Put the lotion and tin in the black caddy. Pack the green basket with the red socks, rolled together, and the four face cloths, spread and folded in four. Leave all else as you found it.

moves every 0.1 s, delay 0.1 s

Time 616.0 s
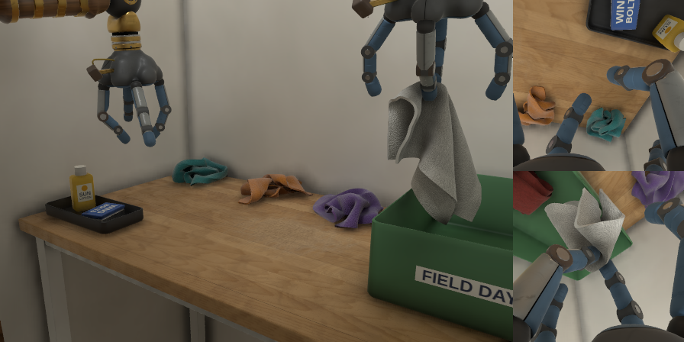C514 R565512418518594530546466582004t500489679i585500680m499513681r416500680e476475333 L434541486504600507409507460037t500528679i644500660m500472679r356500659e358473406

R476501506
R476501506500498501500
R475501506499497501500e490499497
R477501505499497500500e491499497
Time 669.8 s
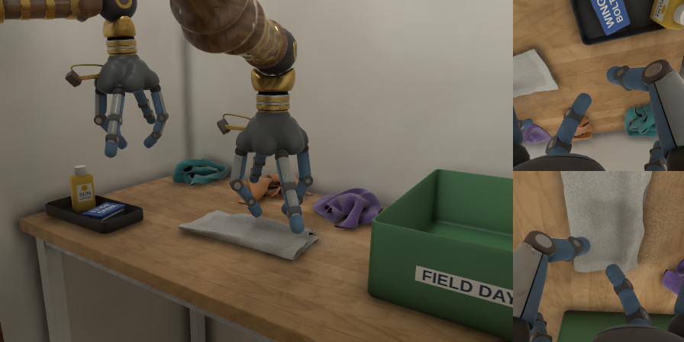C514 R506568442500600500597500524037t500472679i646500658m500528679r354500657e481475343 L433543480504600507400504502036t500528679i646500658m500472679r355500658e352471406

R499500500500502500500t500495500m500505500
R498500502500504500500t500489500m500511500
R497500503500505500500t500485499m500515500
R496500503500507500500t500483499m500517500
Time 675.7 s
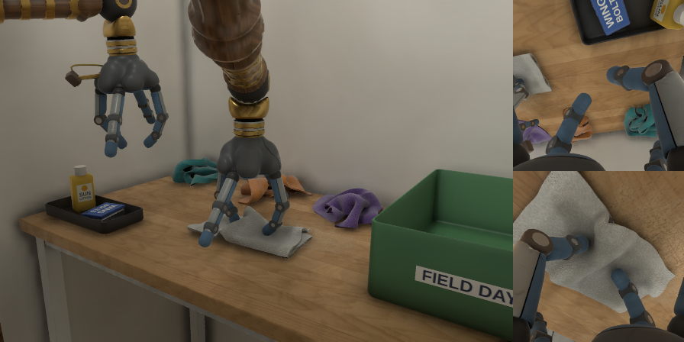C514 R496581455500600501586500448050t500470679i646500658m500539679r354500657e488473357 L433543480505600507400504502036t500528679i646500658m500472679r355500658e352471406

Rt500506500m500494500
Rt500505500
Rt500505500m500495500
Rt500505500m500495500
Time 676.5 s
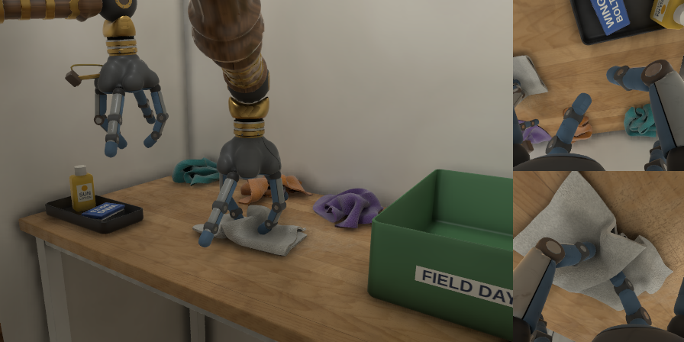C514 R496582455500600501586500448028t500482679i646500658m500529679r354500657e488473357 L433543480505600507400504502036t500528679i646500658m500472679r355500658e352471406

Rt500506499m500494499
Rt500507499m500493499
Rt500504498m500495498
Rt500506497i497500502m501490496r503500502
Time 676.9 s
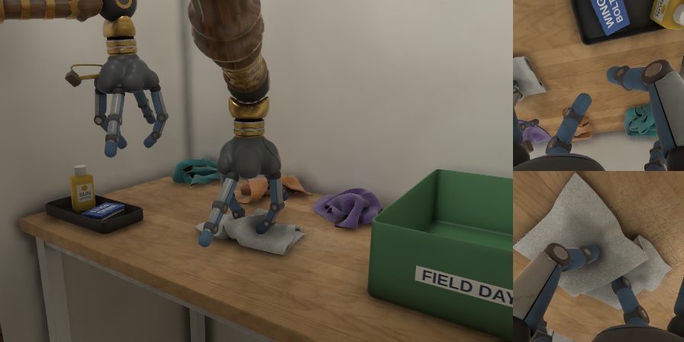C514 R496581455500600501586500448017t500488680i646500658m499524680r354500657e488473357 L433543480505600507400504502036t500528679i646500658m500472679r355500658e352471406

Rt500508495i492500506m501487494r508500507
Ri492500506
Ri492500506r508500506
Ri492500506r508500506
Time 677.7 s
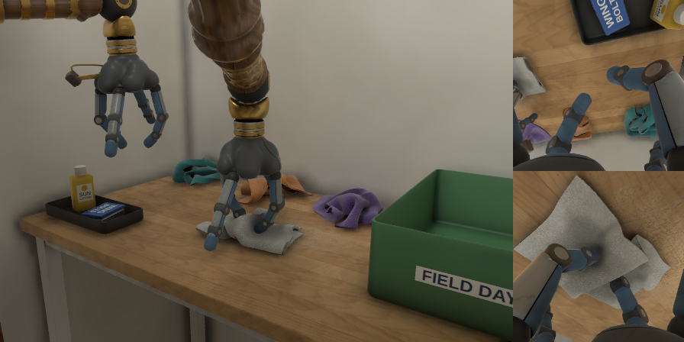C514 R496582455500600501586500448012t500490678i629500670m499521678r371500671e488473357 L433543480505600507400504502036t500528679i646500658m500472679r355500658e352471406

Ri491500505r506500503
Ri491500504r507500504
Ri493500503r507500504
Rr505500502
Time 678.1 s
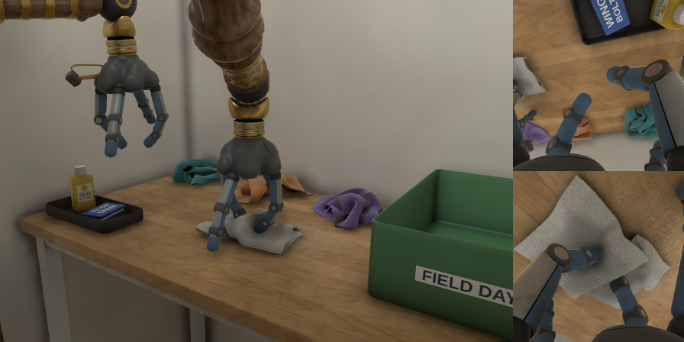C514 R496582455500600501586500448012t500490678i618500676m499521678r378500675e488473357 L433543480505600507400504502036t500528679i646500658m500472679r355500658e352471406

hold
Rr502500501
Rr502500501
hold
hold
Rr501500500
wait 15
Rt500510494i502500499m501485492r498500499
Rt500513492i501500500m501481489
Rt500513492r499500500
Ri499500501r501500500
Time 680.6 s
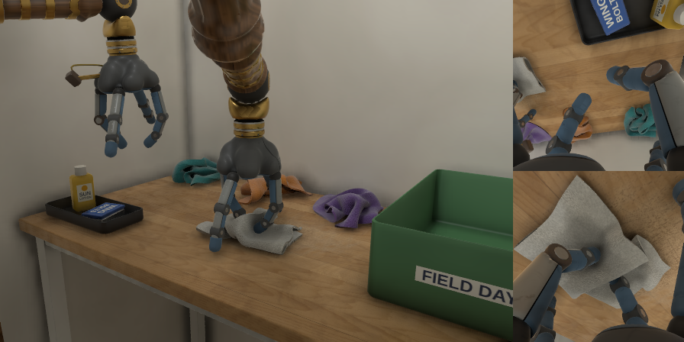C514 R496582455500600501586500448009t500491678i617500676m499520677r383500676e488473357 L433543480505600507400504502036t500528679i646500658m500472679r355500658e352471406

hold
hold
hold
hold
hold
Rr500500501
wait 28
R500497499
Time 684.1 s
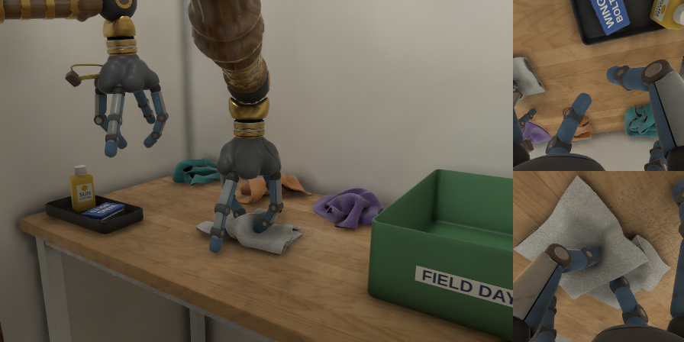C514 R496582455500600501586500448009t500491678i616500677m499520677r384500677e488473357 L433543480505600507400504502036t500528679i646500658m500472679r355500658e352471406

R500494499
R500490499
R500486499
R500483499
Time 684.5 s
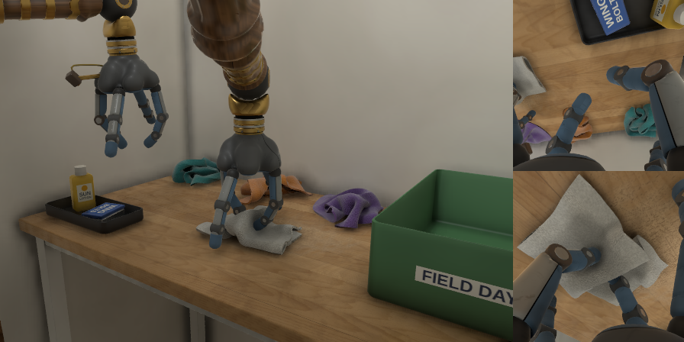C514 R496579455500600501586500448009t500491677i616500677m499520677r385500677e488473356 L433543480504600507400504502036t500528679i646500658m500472679r355500658e352471406

R500482499
R501482499
R501482499
R501482499
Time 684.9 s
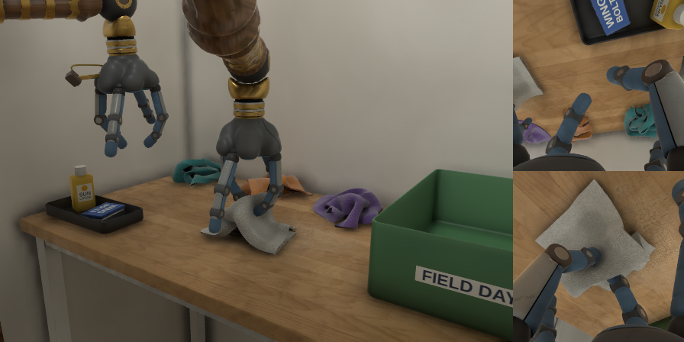C514 R496572455500600501586500448009t500491677i616500677m499520677r385500677e486474354 L433543480505600507400504502036t500528679i646500658m500472679r355500658e352471406

R502482498
R503482498
R503482499
R503482499
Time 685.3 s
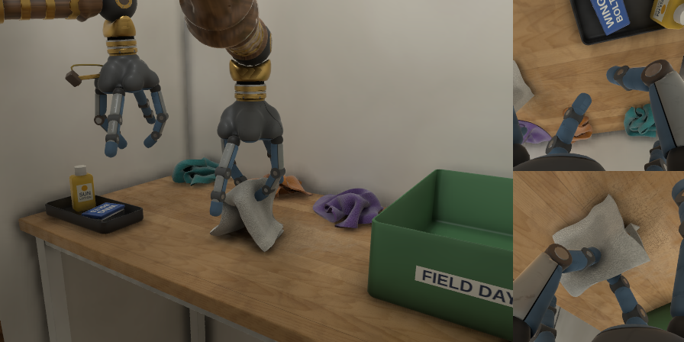C514 R496564454500600501586501448009t500491677i616500677m499520677r385500677e485474352 L433543480505600507400504502036t500528679i646500658m500472679r355500658e352471406

R503482498
R503482498
R503483498
R503484498
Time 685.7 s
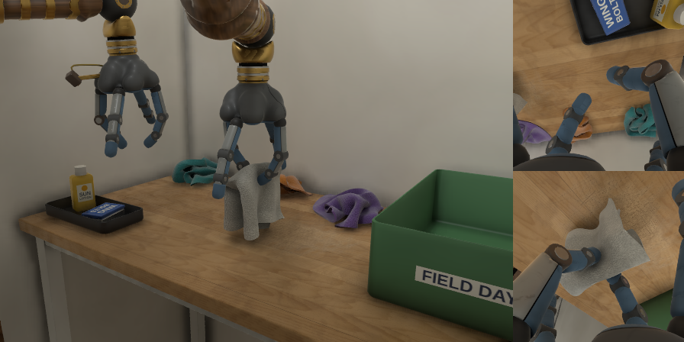C514 R498557454500600501586501448009t500491677i616500677m499520677r385500677e485474350 L433543480505600507400504502036t500528679i646500658m500472679r355500658e352471406

R502485498
R502488499
R502492499
hold
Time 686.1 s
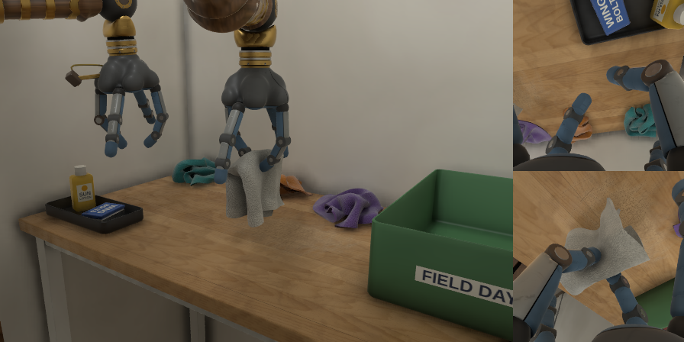C514 R499549454500600501586500448009t500491677i616500677m499520677r385500677e485474350 L433543480505600507400504502036t500528679i646500658m500472679r355500658e352471406

hold
hold
hold
hold
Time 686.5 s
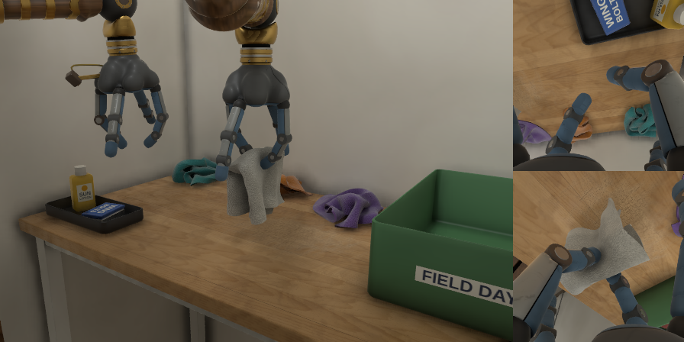C514 R499548454500600501586500448009t500491677i616500677m499520677r385500677e485474350 L433543480504600507400504502036t500528679i646500658m500472679r355500658e352471406

hold
hold
hold
hold
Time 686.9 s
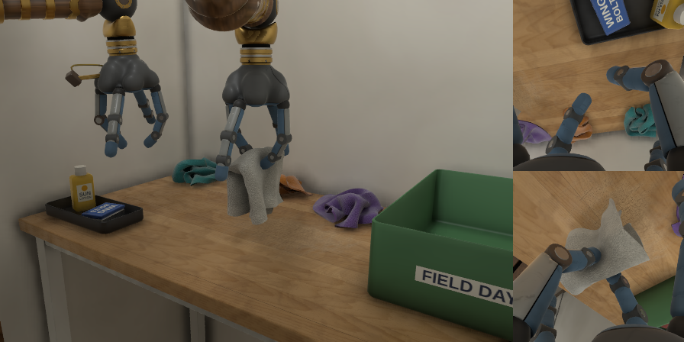C514 R499548454500600501586500448009t500491677i616500677m499520677r385500677e485474350 L433543480505600507400504502036t500528679i646500658m500472679r355500658e352471406

hold
hold
hold
hold
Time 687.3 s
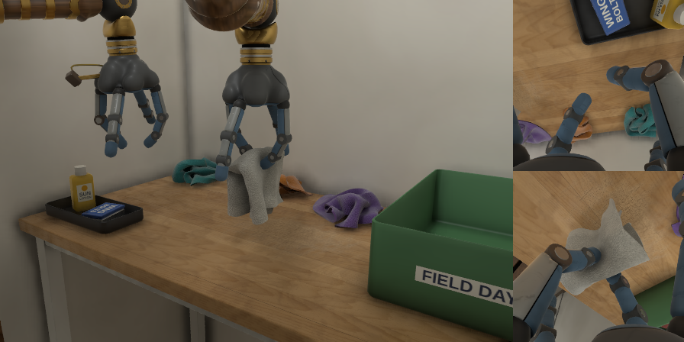C514 R499548454500600501586500448009t500491677i616500677m499520677r385500677e485474350 L433543480504600507400504502036t500528679i646500658m500472679r355500658e352471406

hold
Rt500502500i499500500m501496500
Ri497500501r499500499
Ri491500504m501496500
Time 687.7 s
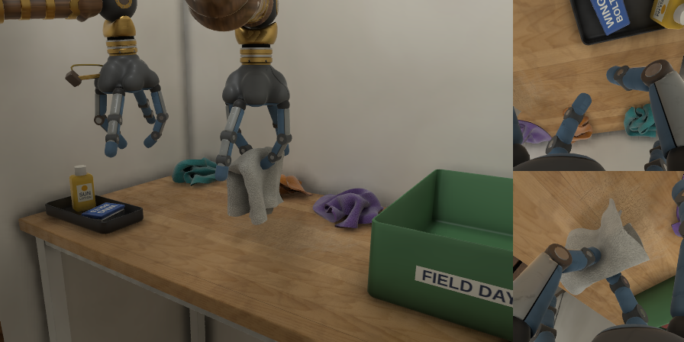C514 R499548454500600501586500448010t500490678i615500677m499520678r385500677e485474350 L433543480504600507400504502036t500528679i646500658m500472679r355500658e352471406

Ri491500504m501496500
Ri491500503r501500500
Rm500496500r502500500
Ri496500501
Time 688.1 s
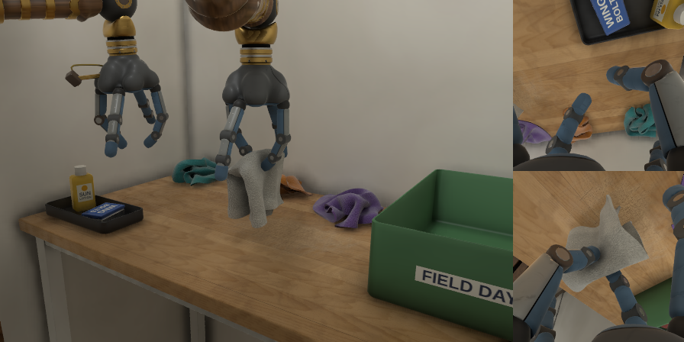C514 R499548454500600501586500448012t500489679i607500681m500521680r384500677e485474350 L433543480505600507400504502036t500528679i646500658m500472679r355500658e352471406

Ri496500501m500496500r503500501
Ri496500501r504500501
Ri496500501m500495499
Ri497500500m500493498r503500501
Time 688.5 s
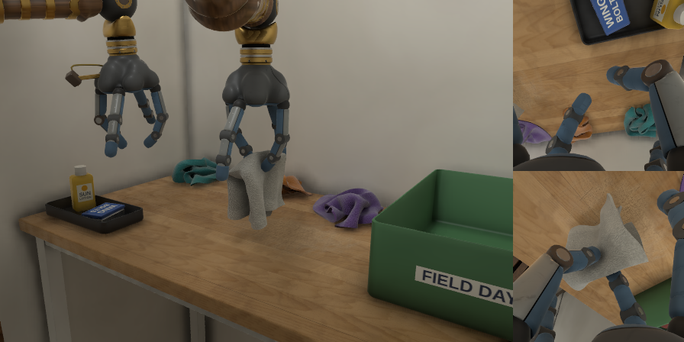C514 R499548454500600501586500448011t500490679i601500682m500521682r388500677e485474350 L433543480505600507400504502036t500528679i646500658m500472679r355500658e352471406

Ri497500500m500493497r503500501
Ri497500500m500492497r503500501
Ri497500500
R504498498i496500500m500492497r502500500
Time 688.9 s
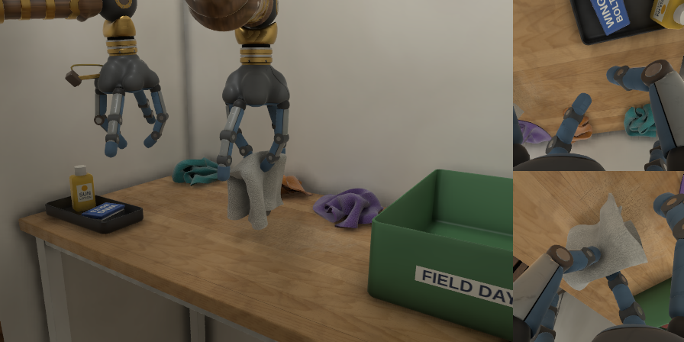C514 R499548454500600501586500448010t500490679i597500683m500519682r392500679e485474350 L433543480505600507400504502036t500528679i646500658m500472679r355500658e352471406

R510496498i496500500m500492496r502500500
R516496499500501500500i496500500m500491496r502500500
R520495499i496500500r503500500
R524494498500501500500i496500500
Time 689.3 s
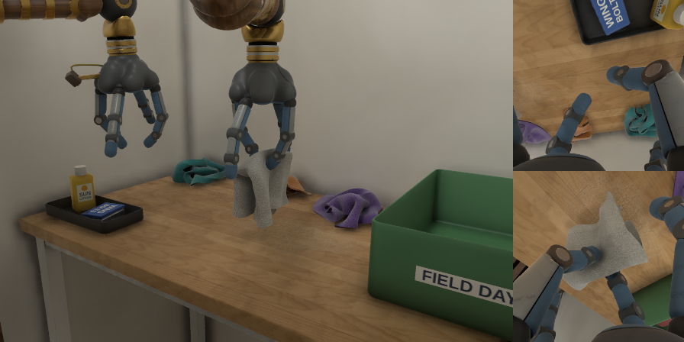C514 R503547454500600501585500448009t500490679i591500683m500518682r394500679e485474351 L433543480505600507400504502036t500528679i646500658m500472679r355500658e352471406

R526494498i496500500r503500500
R527494499500501500500i496500500r503500500
R526493499r503500500
R527493498500501500500i497500500r504500500
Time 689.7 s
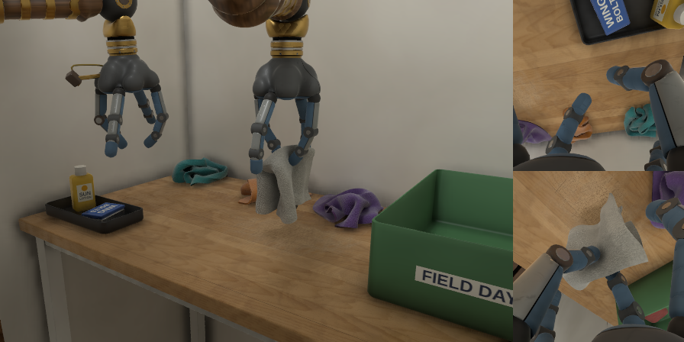C514 R514545454500600501585501447009t500489679i587500683m500518682r399500679e488474352 L433543480505600507400504502036t500528679i646500658m500472679r355500658e352471406

R526494498i497500500r504500500
R526495500500501499500r504500500
R527496500i497500499r504500500
R527498501500501500500r504500500
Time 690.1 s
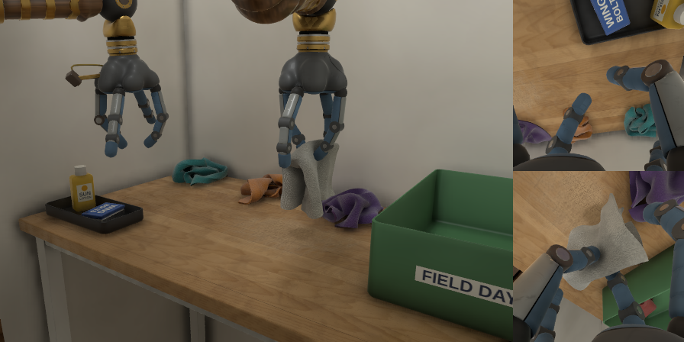C514 R526543454500600501584500446009t500489679i583500683m500518682r404500679e491473355 L433543480504600507400504502036t500528679i646500658m500472679r355500658e352471406

R526499501i498500499r504500500
R527499502i497500499r504500500
R527500501500501499500i496500499
R527500502i496500499e517496509
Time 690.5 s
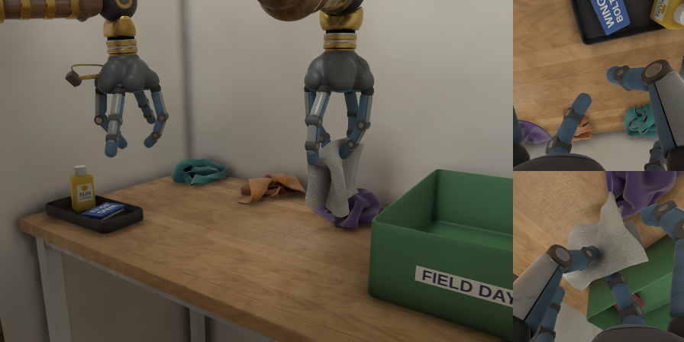C514 R539543455500600500583501445009t500489679i580500681m500518682r408500679e496472359 L433543480504600507400504502036t500528679i646500658m500472679r355500658e352471406

R526500501i496500499
R527500501i496500499
R526500502501501500500i496500499
R527500501i496500499
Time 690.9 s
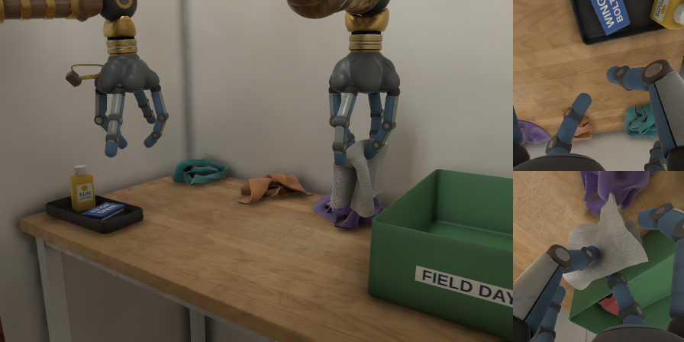C514 R551543456500600500583500444009t500489679i575500680m500518682r410500679e503470363 L433543480504600507400504502036t500528679i646500658m500472679r355500658e352471406

R526500499i496500499
R525500497
R525501494
R525502491
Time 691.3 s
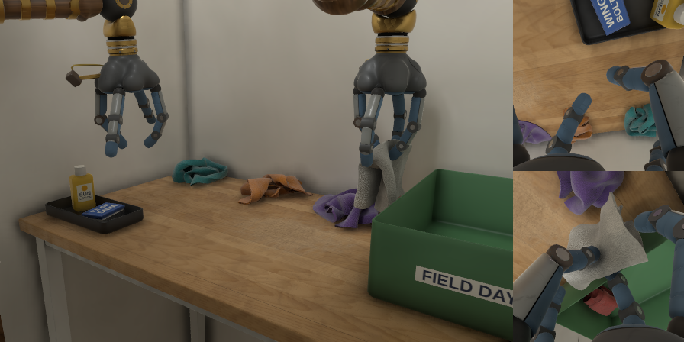C514 R563544456500600501582500443009t500489679i570500679m500518682r410500679e509468366 L433543480504600507400504502036t500528679i646500658m500472679r355500658e352471406

R524502489
R522504487
R522504487500500500500
R522506486500501501500
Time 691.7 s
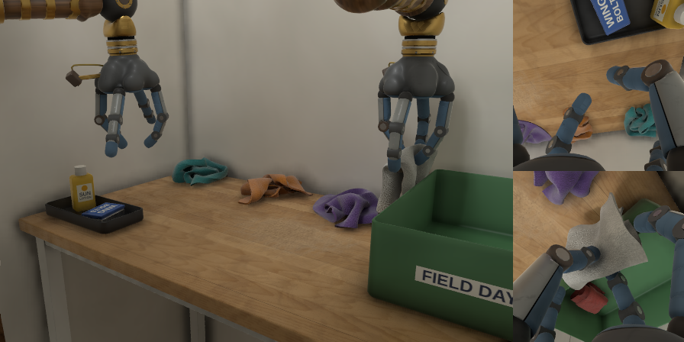C514 R574545452500600501583501444009t500489679i570500679m500518682r410500679e513467367 L433543480504600507400504502036t500528679i646500658m500472679r355500658e352471406

R521508487501500501500
R517510487502500501500
R515509488502500502500m500491496
R512507491
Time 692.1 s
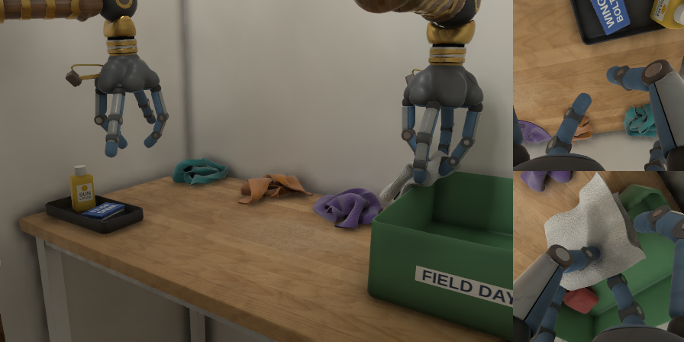C514 R583549446498600502582503443009t500489679i570500679m500518682r410500679e517465366 L433543480504600507400504502036t500528679i646500658m500472679r355500658e352471406

R508505493501500500500
R503503496
R500500499500500500500
hold
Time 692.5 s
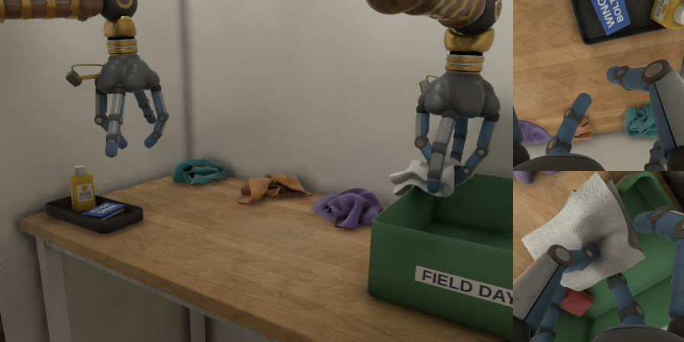C514 R587552443496600504582505443008t500489679i570500679m500518682r410500679e518465366 L434543480504600507400504502036t500528679i646500658m500472679r355500658e352471406

hold
hold
hold
R498500499
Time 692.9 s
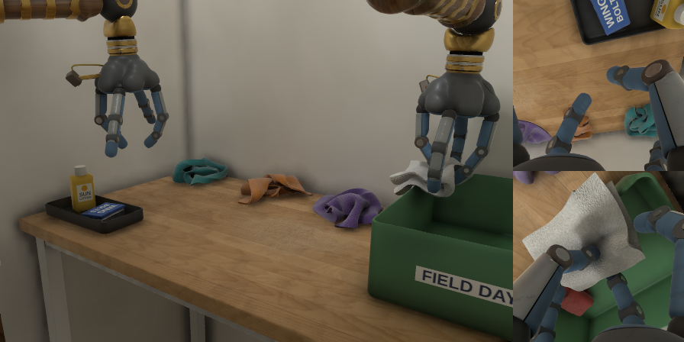C514 R587552444496600503582505443008t500489679i570500679m500517682r410500679e519465366 L433543480504600507400504502036t500528679i646500658m500472679r355500658e352471406

hold
hold
R499499500
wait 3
R501501498501500501500
